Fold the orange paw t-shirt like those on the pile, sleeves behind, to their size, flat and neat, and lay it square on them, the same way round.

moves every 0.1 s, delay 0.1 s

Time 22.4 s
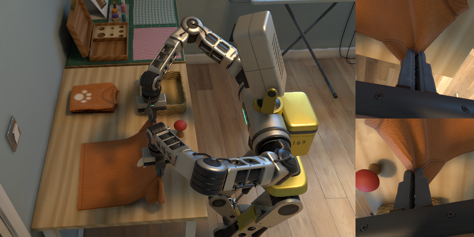C546 R473782518500600500401500485004e511711578 L483782454500600500599500515003e520705396

R501492498 L500492499
hold
hold
hold
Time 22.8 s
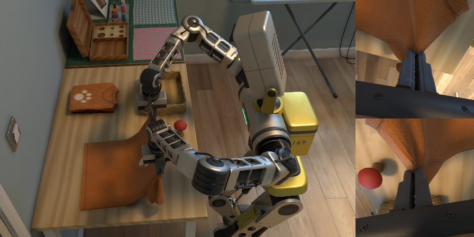C546 R474779517500600500401500485004e511710577 L483779453501600500599499516003e521703395

hold
hold
hold
L500500499500501500500
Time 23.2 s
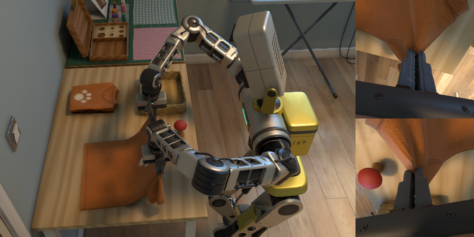C546 R474779517500600500401500485004e511710577 L483779453500600500599500516003e521703395

hold
hold
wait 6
R500495498 L500495498
R500489496 L500489496
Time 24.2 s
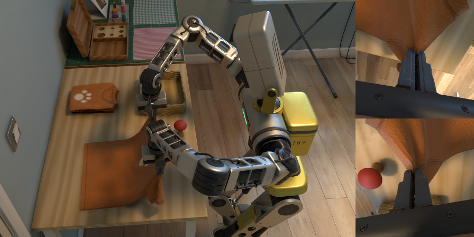C546 R474779517500600500401500485004e511710577 L483779453500600500599500515003e521704395

R501485494500501500500 L500486494
R501484494 L501485494500501500500
R501483494500501500500 L501483494
R502482493 L501481493
